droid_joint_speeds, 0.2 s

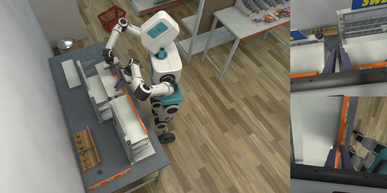R joints 115 24 -107 94 -64 86 139, 437 -92 332, -9 -2 -100, -96 -27 9, 16. L joints 132 29 -104 128 -92 88 112, 430 125 420, 60 17 -78, 27 -96 -1, 18. Torso joints 400. Base. Camera 349 1055 1709, -8 -54 -84, -99 16 -1

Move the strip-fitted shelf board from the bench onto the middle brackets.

[-0.07, -0.13, 0.00, -0.32, -0.02, 0.05, -0.17, 1.00, 0.00, 0.00, 0.00, 0.00, 0.00, 0.00, 0.00, 0.86, 0.000, 0.000, 0.000, 0.00]
